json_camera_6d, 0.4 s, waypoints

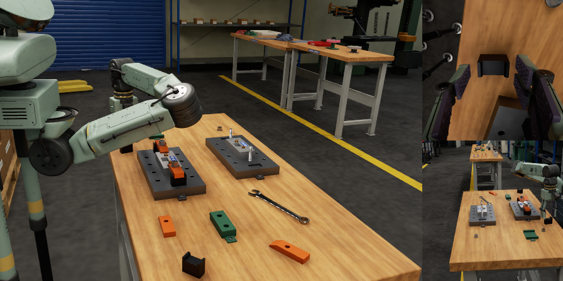R -304 -10 1373, -4 93 36, 84 -17 52, 58. Base. Camera 540, 3 -94 -35
{"arm": {"position": [-0.304, -0.010, 1.373], "rotation": [-0.549, -0.317, 0.774, 0.835, -0.168, 0.523], "gripper": 0.058}, "base": [0.000, 0.000, 0.000]}

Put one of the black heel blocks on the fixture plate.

{"arm": {"position": [-0.304, 0.010, 1.380], "rotation": [-0.539, -0.312, 0.783, 0.842, -0.170, 0.512], "gripper": 0.018}, "base": [0.000, 0.000, 0.000]}
